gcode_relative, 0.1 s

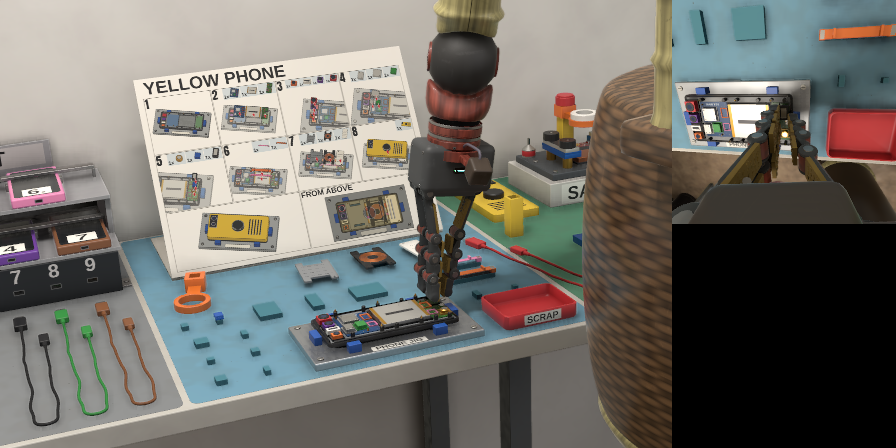R 441 110 855, 6 13 -99, -19 -97 -14, 9. Base. Camera -623 825 1386, 83 -45 -33, -50 -87 -7

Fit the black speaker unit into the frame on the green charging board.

G91 G1 X-0.1 Y0.8 Z-1.7 A-0.1 B0.3 C0.0 S7.1
